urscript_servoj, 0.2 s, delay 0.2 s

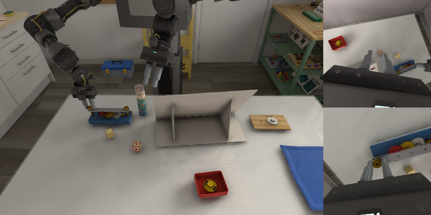R joints 68 36 -96 99 -73 -20 141, 459 -256 90, -1 0 -100, -16 99 0, 25. L joints 104 25 -106 125 -70 -31 -8, 541 124 344, 56 -16 -81, -28 -96 0, 29. Torso joints 825. Base. Camera 1126 356 758, -72 -24 -65, -27 96 -5
servoj([1.1849, 0.6319, -1.6825, 1.7203, -1.2752, -0.3513, 2.4678]) # right
rq_move(198) # right
servoj([1.8130, 0.4362, -1.8438, 2.1815, -1.2209, -0.5354, -0.1431]) # left
rq_move(187) # left
set_torso([0.825])
set_base([0.000, 0.000, 0.0000])

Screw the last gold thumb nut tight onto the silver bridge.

servoj([1.1577, 0.6354, -1.6392, 1.7156, -1.2990, -0.3692, 2.8637]) # right
rq_move(163) # right
servoj([1.8124, 0.4352, -1.8440, 2.1804, -1.2208, -0.5360, -0.1432]) # left
set_base([0.000, 0.000, 0.0001])
